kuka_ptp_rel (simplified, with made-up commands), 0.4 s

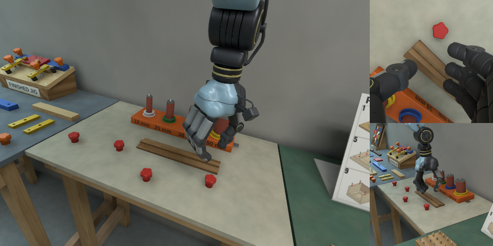R joints 71 35 28 118 -31 31 -141, 448 -438 108, 4 -3 -100, -48 87 -5, 39, tips 0 -33 176, 30 30 178, 0 30 178, -30 30 178. Torso joints 571. Camera 49 -370 384, 87 2 -49, 9 -99 12

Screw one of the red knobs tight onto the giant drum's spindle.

PTP_REL {A1 0.25, A2 0.52, A3 -2.39, A4 1.89, A5 -2.03, A6 -2.80, A7 0.59}
GRIP(40.0)
